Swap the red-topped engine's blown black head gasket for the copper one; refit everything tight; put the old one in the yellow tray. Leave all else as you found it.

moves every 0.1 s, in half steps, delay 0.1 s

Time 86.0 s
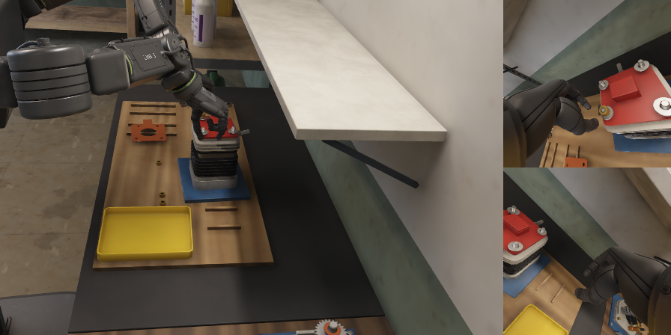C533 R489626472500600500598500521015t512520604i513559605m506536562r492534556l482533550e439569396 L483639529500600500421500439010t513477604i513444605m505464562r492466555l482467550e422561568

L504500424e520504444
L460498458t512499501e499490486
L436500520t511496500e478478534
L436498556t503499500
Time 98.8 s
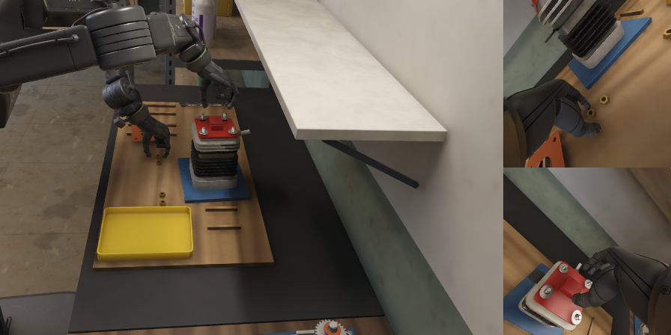C533 R491630517500600500598500522045t512511605i520569606m505568606r492534556l482533550e453567439 L450682539500600500400500492020t512483605i512438606m505464562r492466555l482467550e406600600

R499544494500502500500t500506500i500497500m500496500 L494414516i500503499e477440524
R496544496t500498500i500499500m501500500 L494394523
R496542496m500501500 L497384530i500502500
R496532496t500504500i500495500m500495500r500500501 L507380533
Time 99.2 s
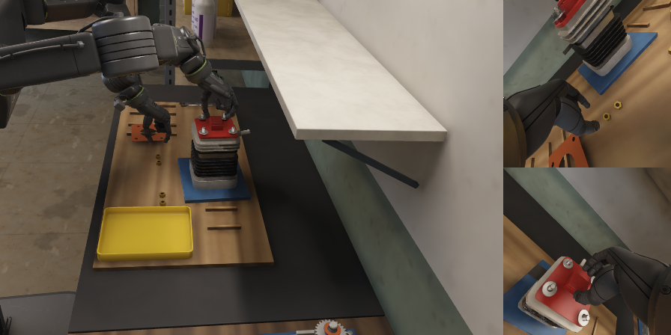C533 R491638517500600500598500521039t513514604i520565605m505565605r492533555l482533550e454572440 L450663543500600500400500492016t512481605i512440605m505464562r492466555l482467550e400589606

Rt500504500m500495500 L523384534500496500500e458430520
Rt500504500i500495500m500495500 L543388536500492500500
Rt500504500i500495500m500495500 L558398538500488500500
Rt500504500i500495500m500495500 L572404540502486500500
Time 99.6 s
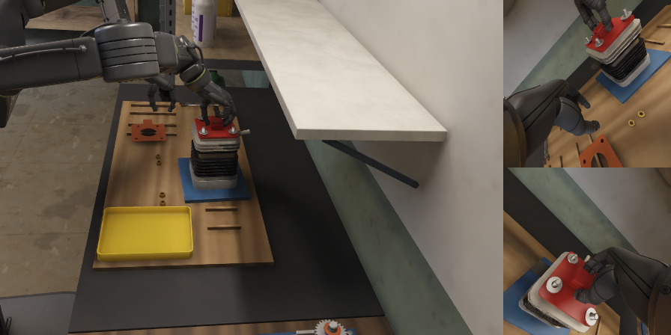C533 R491641517500600500598500521029t513518604i520560605m505560606r492533556l482533550e454573440 L457643550500600500401500488016t512481605i512441606m505464562r492466555l482467550e393577608

Rt500504500i501500500m500500499 L578412540502486500500
Rt500508498i500497499m500496498r500500499 L571422535500488500500
R498500498t501517496i499492498m500492497r500500497l500500498 L553440528500490500500e510470485
Rt502523493i498488497m499488496l501500498 L534460518e509480487
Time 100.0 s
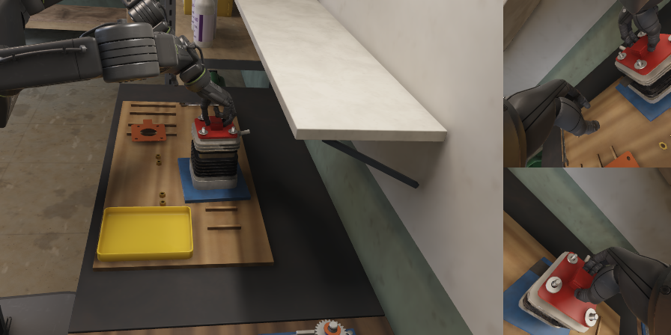C533 R491641517500600500598500521026t513520604i520559605m505559605r492533555l482533550e454573440 L469630557500600500402500481016t512481605i512441606m505464562r492466555l482467550e394571606

Rt502522493 L515480508
R498492498t502523492i498488497m499488496r500500498l501500498 L504492500
R498478498i499488497m500488496r500500498e496484502
R498466498r500500498l500500498
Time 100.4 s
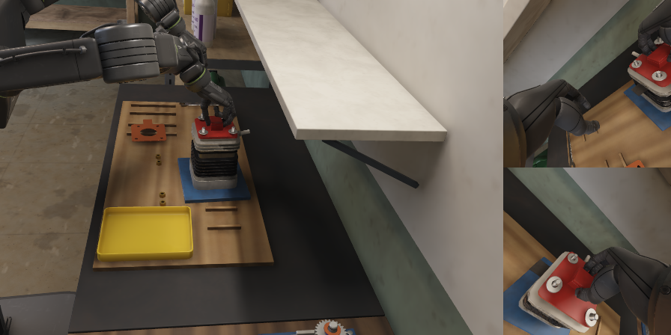C533 R491640517499600500598500521024t513521604i519558605m505558605r492533552l483533547e454572440 L472627558500600500402500479016t512481605i512441606m505464562r492466555l482467550e394570605

R498460498r500500498l500500498
R496460498
R498460498r500500498l500501498
R498468498
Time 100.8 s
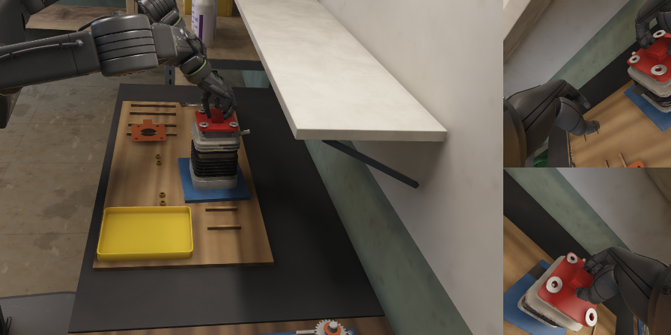C533 R491634517500600500598500521024t513521604i520558605m505558605r492533550l483533545e453568439 L472627558500600500402500479016t512481605i512441606m505464562r492466555l482467550e394570605

R498480498
Rr499501499l500501499
hold
hold
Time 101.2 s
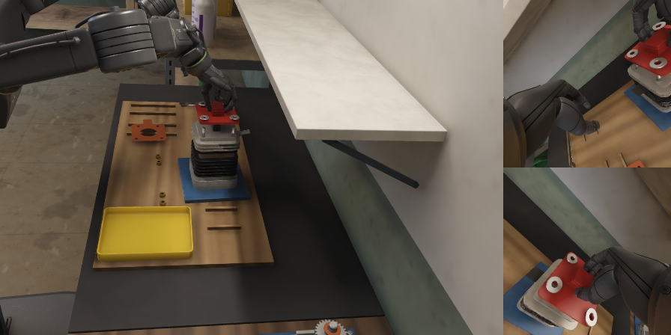C533 R491631517500600500598500521024t513521604i520558605m505558605r491534548l482534543e453568439 L472627558500600500402500479016t512481605i512441606m505464562r492466555l482467550e394570605

hold
Rt503523493r500501499l500501499
L498498496
hold
hold
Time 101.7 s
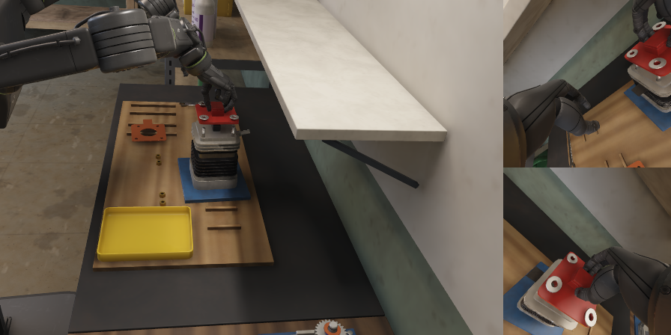C533 R491631517500600500598500521024t513520604i520558605m505558605r492535547l482535542e453568439 L472627558500600500402500479016t512481605i512441606m505464562r492466555l482467550e395570605

L496498496
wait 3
Li500499500m500500501
Lt500507501i500493501m500500509
Lt500516501i502484501m499488529
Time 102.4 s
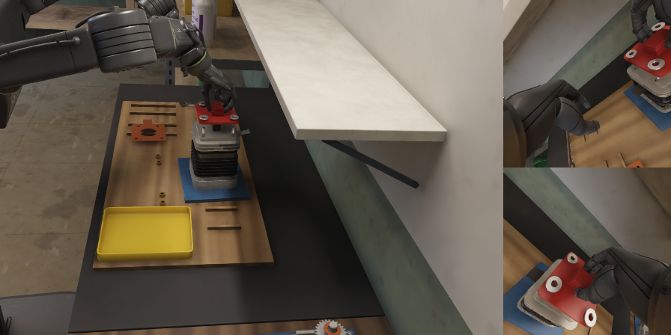C533 R491631517500600500598500521024t513520604i520558605m505558605r492535547l482535542e453568439 L472626558500600500402500479016t512481605i512440606m505464563r492466555l482467550e395570605

Lt500525499i505476499m498469539
Lt501521498i506480498m500455531
Lt501514498i505487498m501462514
Lt500508498
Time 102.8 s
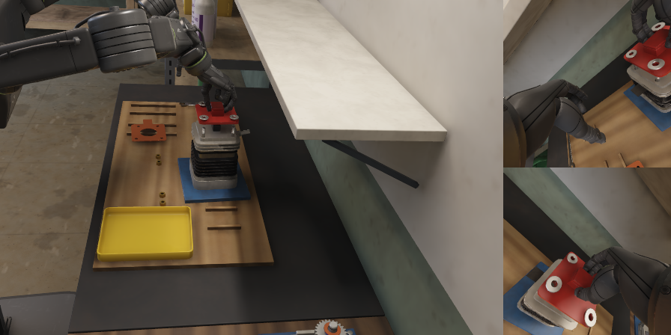C533 R491631517500600500598500521024t513520604i520558605m505558605r492535547l482535542e453568439 L472626558500600500402500479076t513507604i518414605m504423605r492466555l482467550e395570605

Lt500504499i502497499m501487500
hold
hold
hold
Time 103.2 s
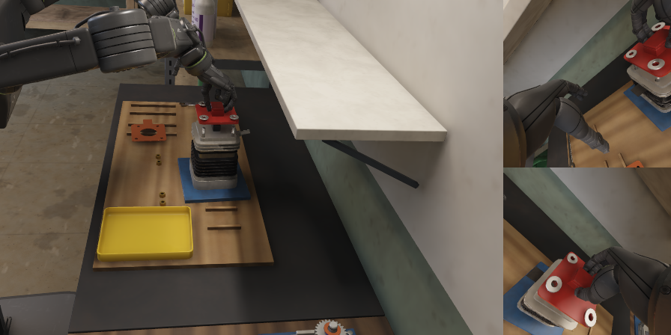C533 R491631517500600500598500521024t513520604i520558605m505558605r492535547l482535542e453568439 L472626558500600500402500479081t513511603i520411604m505411606r492466555l482467550e395570605

R471496489 Li500501501
R442494478
R409492465e490476465 L498498498i499500500
R390492457500498498500e481458468
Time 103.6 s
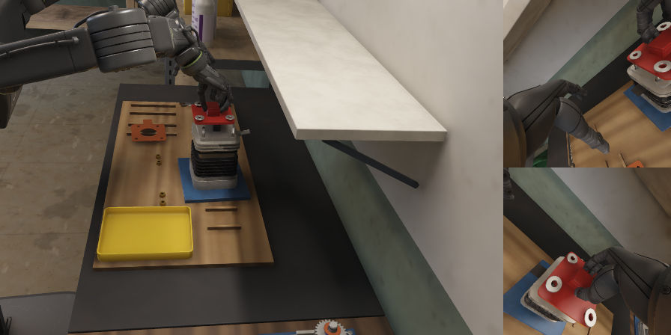C533 R485631514500600500598500521024t513520604i520558605m505557605r492535547l482535542e452565435 L472627558500600500402500479081t513511603i520412605m505410605r492466555l482467550e395570605

R378496453t502524492r500501499e475446473 Li500499500
R376504457e473444489
R391536467e485464513
R414570479e503500532 L500500496t500497501i500506501m500503500
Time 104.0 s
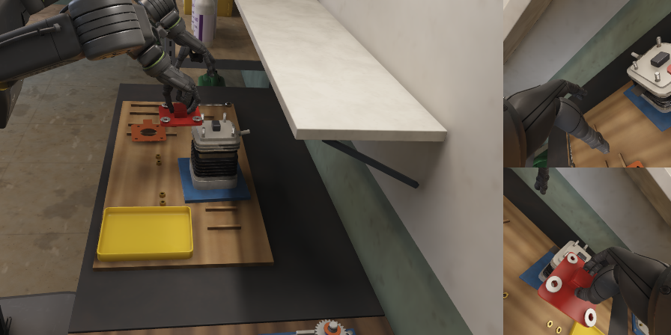C533 R462632506501600501597498522024t513520604i520558605m505557605r492536547l482535542e447556432 L472626558500600500402500479081t513511603i520411604m505410605r492466555l482467550e395570605

R446602495e523542551 L511504475t500492501i500511501m500508500
R473618507e532570558 L523506448t500488501i500514501m500511500
R488626515e532586562 L537508417t500488500i500512500m500511500
R492628515e529594555 L545510396t500489500i500511500m500512500
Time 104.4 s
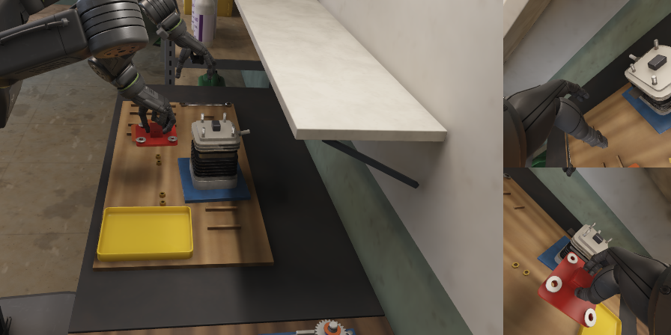C533 R455649507501600500598499522024t513520604i520558605m505558605r492536547l482535542e452566442 L475627552500600500402500479067t513501605i520424606m505420605r492466555l482467550e402569600

R492624515e521596552 L548512382t500488500i500505500m500512500
R493616513e513594548 L548512380t500493500i500505500m500507500
R495592512 L548512382t500495500m500505500
R497564508e505564515 L546510388t500497500m500501500
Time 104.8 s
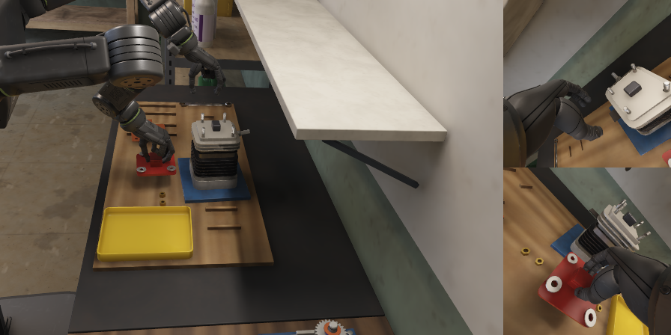C533 R454674510500600500598500522024t513520604i520558605m505557605r492536547l482535542e455583451 L485630529499600500402499479044t513489605i520433605m505432606r492466555l482467550e417569583

R498540504e504552496 L537508409t500489499i500506500m500505499r500500498l501500499
R498524500e503542490 L525506434t500499500i500502500m500502500r500500501l501500500
R498512498 L514502465i500499500m500501500r500500501
R498504500t501518495i498490498m500492498 Li500498500r500500501l500500501
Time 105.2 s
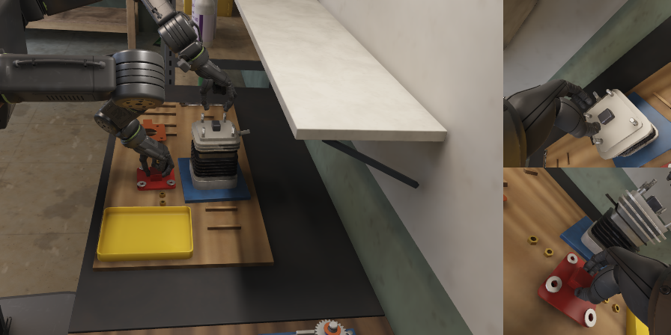C533 R454680510500600500598500522024t513520604i520558605m505557605r492536547l482535542e456591451 L491632516499600500402499479035t513484604i520436606m505435605r492466555l482467549e424571571

Rt500506498i499497499m500497499
Rt500499500i500501500m500501500
Rt500499500i501501500
Rt500499500i501502500m500502500
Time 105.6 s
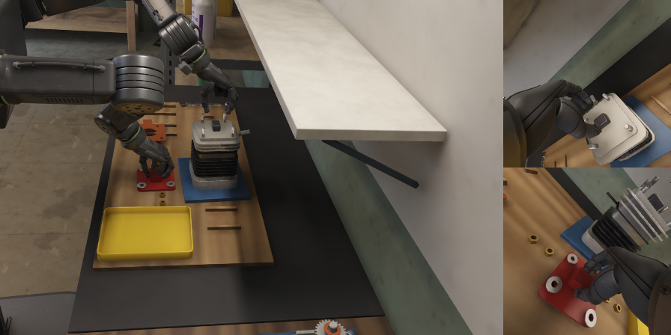C533 R454680511501600500598499522028t513518604i520559606m506559605r492536547l482535542e456591450 L491632516500600500402500479039t513487605i520435606m505435605r492466556l482467550e424571571

Rt500498500i500502500m500502500
Rt500495500i500505500m500505500r500499501l500499501
Rt500491500i500509500m500509500r500499503l501498502
Rt500493500i500507500r500499506l500499503
Rt500496500r500499505l501498504
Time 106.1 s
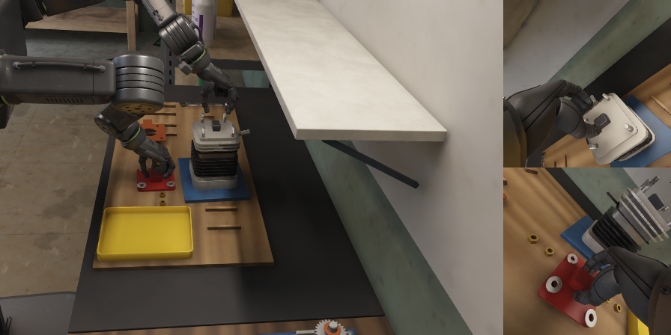C533 R454680511500600500598499522042t513512604i521566606m506566606r492535549l482534544e456591450 L491632516500600500402500479039t513487605i520435606m505435605r492466556l482467550e424571571

Rt500499500l500499505
Rr500500502
Rr500500502
Rl500500501
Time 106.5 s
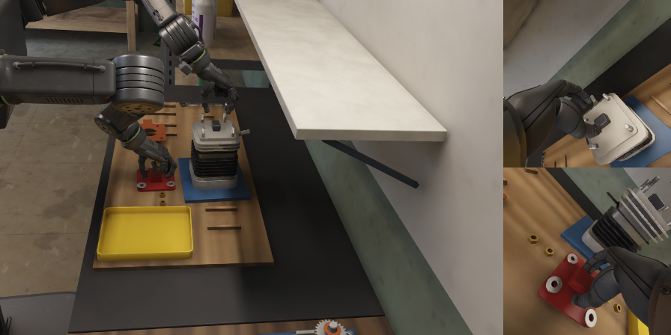C533 R454680511500600500598499522046t513510604i520568606m506569605r492534555l482533550e456591450 L491632516500600500402500479039t513487605i520435606m505435605r492466556l482467550e424571571

Rr500500502l500500501
hold
hold
hold
R498500500
hold
R498500502
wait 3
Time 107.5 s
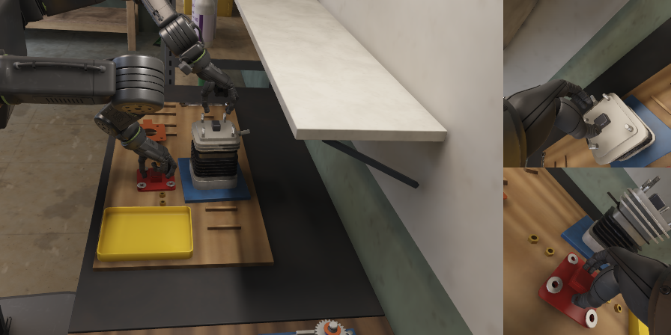C533 R454680511500600500598499522046t513510604i520568606m506569605r492534555l482533550e456591451 L491632516500600500402500479039t513487605i520435606m505435605r492466556l482467550e424571571

R498476498 L496514502t500497500i500503500m500503500
R499450494 L496530504t500495500
R502418484e499438468 L495542506t501485497i500507499m500507498r500500498l500500498
R505398472e495420453 L497544506500498500500t500497500i500502500m500502500r500500499l501500500
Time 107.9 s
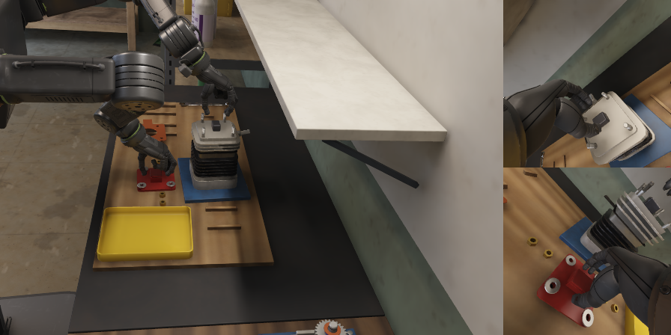C533 R454675510500600500598499522046t513510604i520568606m506569605r492534555l482533550e456586448 L491635516500600500402500479033t513483605i520437605m505437605r492466556l482467550e425573572

R510386461e488410437 L498542504t500502500r500500501l501500500
R515384451e482410418 L498536504t499502501i500502500m500501501r500500501l500500501
R525394434500496500500e474422395 L496524502t500497500i500505500m500504500
R534406421500492500500e464432378 Lt500496500i500505500m500505500
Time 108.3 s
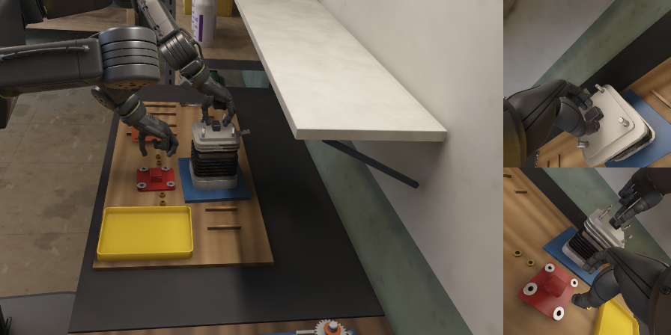C533 R456655503501600501597499522046t513510604i520568606m506569605r492534555l482533550e453570434 L491643517499600500402499478027t513480604i520441605m505440605r492466555l482467550e426577572

R542422408500490500500e453448367 Lt500496500i500505500m500505500
R546432400498490500500e444468360 Lt500497500i500505500m500505500
R551438397498490500500e439504353 Lt500497500i500505500m500505500
R553440397498490500500e435534353 Lt500502500i500501500m500503500
